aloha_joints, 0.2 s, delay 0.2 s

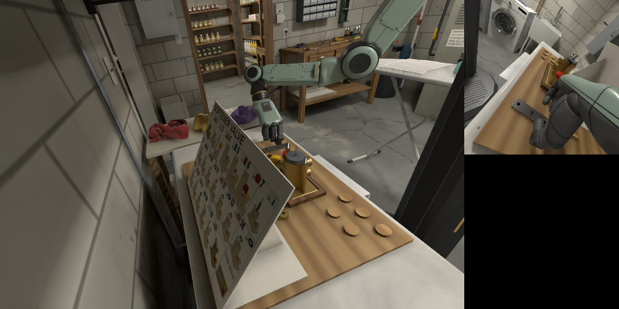R joints 9 22 68 33 -110 -116, 538 25 47, 0 0 -100, -41 91 0, 22, tips 22 27 129, 23 85 130, 8 52 90, -13 48 80. Torso joints 806. Base. Camera 499 752 476, 24 -80 -55, -97 -20 -13
[0.149, 0.392, 1.195, 0.568, -1.916, -2.033, 0.19, 0.022, 0.027, 0.129, 0.023, 0.085, 0.130, 0.008, 0.052, 0.090, -0.013, 0.048, 0.080, 0.806, 0.000, 0.000, 0.000]

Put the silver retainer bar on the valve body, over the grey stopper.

[0.152, 0.375, 1.195, 0.565, -1.904, -2.046, 0.19, 0.022, 0.027, 0.129, 0.023, 0.085, 0.130, 0.008, 0.052, 0.089, -0.013, 0.048, 0.080, 0.806, 0.000, 0.000, 0.000]
